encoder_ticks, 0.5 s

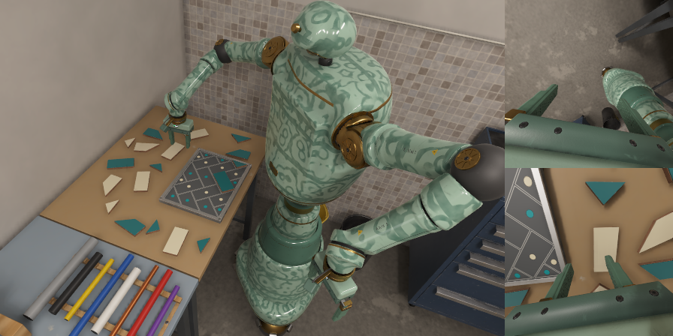R joints 42 68 -66 102 91 -82 5, 375 -394 861, -1 1 -100, 79 -61 -1, 59. L joints 2 126 -46 138 93 -37 45, 212 441 997, 0 0 -100, -1 -100 0, 110. Torso joints 406. Base. Camera 599 713 1808, -33 -64 -69, -92 39 8
2525,2825,1296,3206,3079,1114,2106,59,2068,3480,1521,3615,3105,1626,2565,110,406,0,0,2048

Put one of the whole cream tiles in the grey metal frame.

2539,2780,1307,3088,3097,1120,2153,59,2067,3480,1521,3615,3105,1626,2565,110,406,0,0,2048
